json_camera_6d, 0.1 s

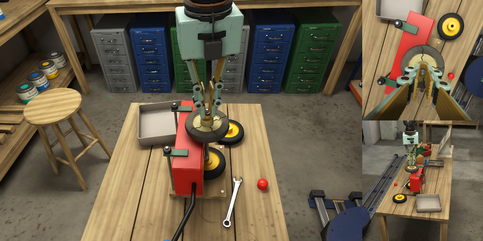R 66 -33 639, 6 72 69, 99 -13 4, 12. Base. Camera 1453, -7 -73 -69
{"arm": {"position": [0.066, -0.033, 0.639], "rotation": [-0.115, -0.678, 0.726, 0.991, -0.125, 0.040], "gripper": 0.012}, "base": [0.000, 0.000, 0.000]}

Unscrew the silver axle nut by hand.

{"arm": {"position": [0.066, -0.034, 0.638], "rotation": [-0.447, -0.594, 0.669, 0.892, -0.349, 0.286], "gripper": 0.000}, "base": [0.000, 0.000, 0.000]}
